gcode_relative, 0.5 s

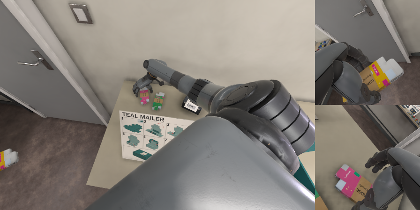R 584 -301 845, -1 0 -100, 44 90 0, 84, tips 17 -4 124, 28 96 125, 6 98 124, -17 97 121. L 469 331 1124, 1 0 -100, -99 14 -1, 54, tips 18 -12 124, 27 -83 125, 6 -82 125, -16 -81 121. Base. Head -38 59. Camera 104 -42 1580, 41 -32 -86, -61 -79 0

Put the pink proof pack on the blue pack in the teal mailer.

T1 G91 G1 X-0.6 Y1.0 Z-3.2 A0.0 B0.0 C-0.9 S84.0
T2 G91 G1 X0.0 Y0.0 Z0.0 A0.0 B0.0 C0.0 S38.8
